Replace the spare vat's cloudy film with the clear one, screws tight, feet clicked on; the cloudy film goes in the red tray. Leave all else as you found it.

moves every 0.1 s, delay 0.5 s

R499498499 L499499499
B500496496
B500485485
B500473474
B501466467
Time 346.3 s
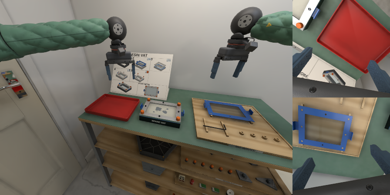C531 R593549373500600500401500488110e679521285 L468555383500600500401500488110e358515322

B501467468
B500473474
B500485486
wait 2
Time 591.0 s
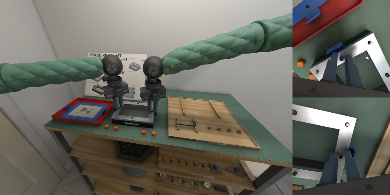C531 R507587357500600501589499546016e627500337 L464588363500600500567500574016e346538319

R500498498500447500500e502517508 L501499499500446500500e502492500
R500499499500447500500 L500498499500446500500
R500499499500446500500e501517507 L500498499500446500500e502491499
R500499499499446500500 L500499499500447499500
R500498499500446500500e501516507 L500498499500446500500e503491499
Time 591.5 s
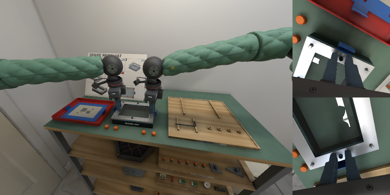C531 R507587356500600500507500600016e630509341 L464587363500600500472500596016e347532317

R500499499500446500500 L500498499500446500500
R500499499500446500500e500515507 L501498499501447500500e503490499
R500499499500446500500 L500499499500446500500
R499498499500447500500e499515506 L500498499500446500500e503490499
R500499499499446500500 L500499499500446499500
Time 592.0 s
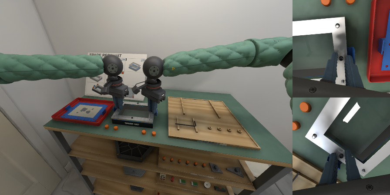C531 R507587356500600500419500558016e631517343 L464587363500600500404500526016e347525316

R500499499500446500500e499515506 L500499499500446499500e504489498
R500499499500447500500 L500498499500447500500
R500498498500458500484e497511505 L500498499500458500484
R499499499500480500500 L499499499500480500500
R499499499
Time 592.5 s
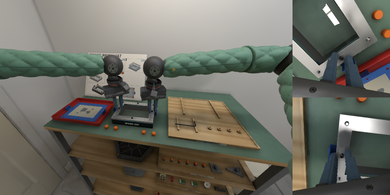C531 R507587356500600500408500461016e632524346 L464587363500600500427500431016e349519314

L500498499
hold
hold
hold
hold
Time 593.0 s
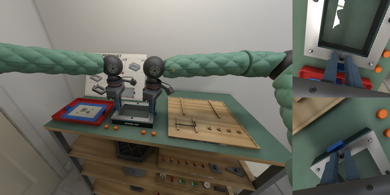C531 R507587356500600500454500411007e632528347 L464587363500600500487500401007e349514313

R500499499500524500500 L500498499501523500500
R500499499500547500500e498492499 L500498499501547500500e499515506
R500499499500553500500 L500498499500554500500
R500499499501555500500e497489498 L500498499500555500500e499516506
R500499499501555500500 L500498499500554500500
R500499499500553500500e496490499 L500498499500553501500e499515506
R500499499500553500500 L500498499500553501500
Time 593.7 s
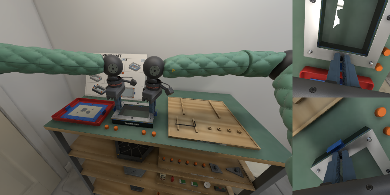C531 R507587356500600500434500425007e632526346 L464587363500600501464501407007e349517314

R501499499500554500500e496489498 L500498499500554500500e500515505
R501499499500554500500 L500498499500554500500
R501499499500554499500e495488498 L500498499500554500500e500514505
R501499499500554499500 L500498499500554501500
R501499499500553500500e495488498 L500498499501553501500e500513504
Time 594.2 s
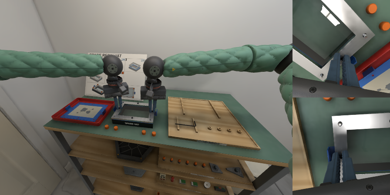C531 R507587356500600500402500518007e632519344 L464587363500600501401500483007e348524316

R501499499500554500500 L500498499501554500500
R501499499500553499500e494487497 L500498499500553500500e499513505
R501499499500553499500 L500498499500553501500
R501499499500554499500e493485496 L500498499500554501500e500512506
R501499498500554499500 L500499499500553500500
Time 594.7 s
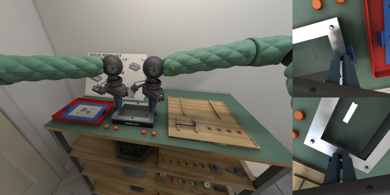C531 R507587356500600500464500593007e630511341 L464587363500600500434500575007e347531317

R501499498501555499500e492484496 L500499499500555500500e501512504
R501499498500554499500e491483496 L500498499500554500500
R501499498500553500500 L500498499501554500500
R501499498500553500500e490483495 L500499499501554500500
R501499498500554499500 L500499499500553501500
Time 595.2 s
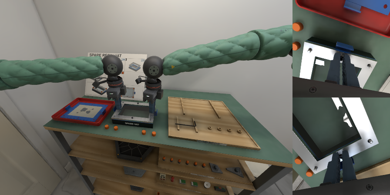C531 R507587357500600500560500580007e628502338 L464587363500600500529500596007e346537318

R501499498500554499500e487481495 L500499499500554501500e502511504
R500499498500553500500 L500498499500553500500
R500499498500554500500e485479493 L500499499500554500500e501511503
R500499499500553500510 L500499499500553500510
R500499499500535499509 L500499499500536500509
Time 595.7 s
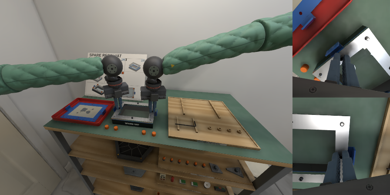C531 R507587357499600500599501490007e624491334 L464587363500600500597499525007e346542320

R500499499500514500500
R500499499500503500500 L500499500500502500500
R501499499500499500500 L501498499500499500500
R500498499500481500500 L501498499501482500500e500497500
R500498499500460500500 L500498499501460500500
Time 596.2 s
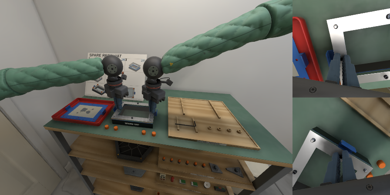C531 R507587357500600501547501412008e619480329 L464587363500600500575500434013e347546321

R501499499500450500500e509525515 L500499499500450500500e500494499
R501499499500446500500 L501499499500446499500
R500499499500447500500e507525514 L501498499500447500500e501494500
R500499499500446500500 L500499499500446500500
R500499499500446500500e505523512 L500498499500446500500e501493499
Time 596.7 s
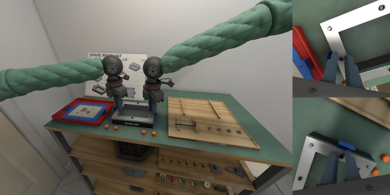C531 R507587356500600500559500419016e621484330 L464587363500600501583500444016e347545320

R500499499500447500500 L500498499500446499500
R500498499500446500500e504522511 L500498499500446500500e501493499
R500499499500446500500 L500499499500446500500
R500499499500447500500e503520510 L500498499500447500500e502492500
R500499499500447500500 L500499499500447500500
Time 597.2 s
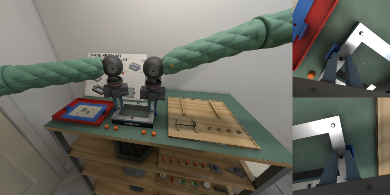C531 R507587356500600500600500507016e626496336 L464588363500600501591500541016e346540319

R500499499500447500500e502519509 L500498499500447500500e502492500
R500499498499447500500 L500499499500447499500
R500499498499446500500e501518509 L500499499500446499500e502492499
R500499499500447500500 L500498499500447500500
R500498499500446500500e501516507 L500498499500446500500
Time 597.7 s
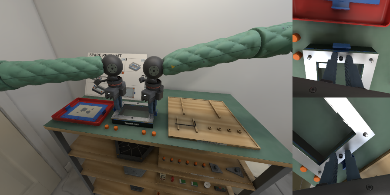C531 R507587356500600501545499589016e629506340 L464587363500600501512499599016e347534318

R500499499500447500500 L501499499500447500500
R499498499500447500500e500517507 L500498499500447500500e503490500
R500500499500446500500 L500498498500446500500
R500499499500447500500e500516506 L500498498500447499500e502491499
R500499499500446500500 L500499499500446499500
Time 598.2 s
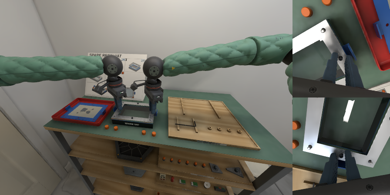C531 R507588356500600500448500585016e631514343 L464587363500600500421500562016e347529317

R500498499500447500500e499514506 L499499499500447500500e504490499
R500499499500446500500 L500499499500446500500
R499499499500447500500e498514506 L500498499500447500500
R500499499500447500500 L500498499500447500500
R500498499500458500484e498511505 L500499499501458500484e504491499
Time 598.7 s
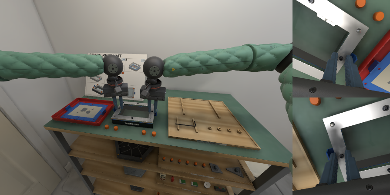C531 R507587356500600500400500501016e632522345 L464587363500600500406500466016e348522315

R500499499500481500500 L500498499501481500500
hold
hold
hold
L500499499500500500500
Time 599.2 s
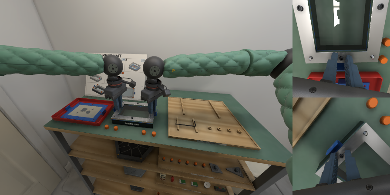C531 R507587356500600500445500416016e632528347 L464587363500600500478500403016e349515313

hold
hold
hold
hold
hold
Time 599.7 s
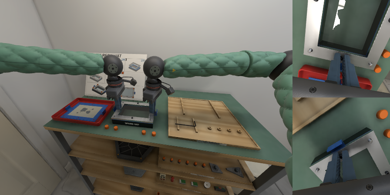C531 R507587356500600500453500412007e632528347 L464587363500600500487500401006e350514313

hold
R500499499500523500500 L500500499500523500500
R500499499500547500500e497492500 L500500499500547500500e499517506
R500499499500554499500 L500500499500555500500
R500499499500553499500e496490499 L500500499500554500500e498517506
R500499499501555500500 L500500499500555500500
R500499499501555500500e497489498 L500500499500554500500e499516506
R500499499500554500500 L500500499500554500500
R500499499500554500500e496489498 L500500499500554500500e499516506
R500499499500554500500 L500500499500555500500
